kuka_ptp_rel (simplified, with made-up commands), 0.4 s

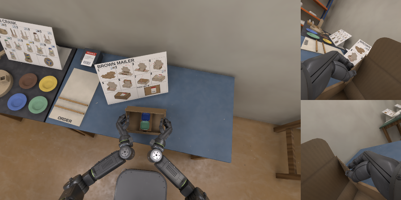R joints 8 20 -49 110 120 72 -23, 512 -101 157, 92 33 -20, 35 -93 8, 0, tips 15 35 103, 18 50 107, 1 46 106, -12 41 103, -22 39 92. L joints 8 21 -49 110 120 72 -22, 512 103 156, 92 -33 -20, -35 -93 -8, 1, tips 15 -36 103, 19 -51 108, 4 -49 107, -11 -43 103, -22 -39 91. Torso joints 784. Base. Camera 262 -45 1098, 36 3 -93, 10 -100 1

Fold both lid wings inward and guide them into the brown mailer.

R: PTP_REL {A1 -3.89, A2 1.15, A3 1.23, A4 -0.43, A5 0.90, A6 -2.38, A7 -1.25}
R: GRIP(0.0)
L: PTP_REL {A1 -4.91, A2 0.18, A3 2.60, A4 -0.29, A5 0.30, A6 -3.43, A7 -2.08}
L: GRIP(0.0)
L: SET_ring({ring_x -0.1, ring_y -1.4, ring_z 0.9})
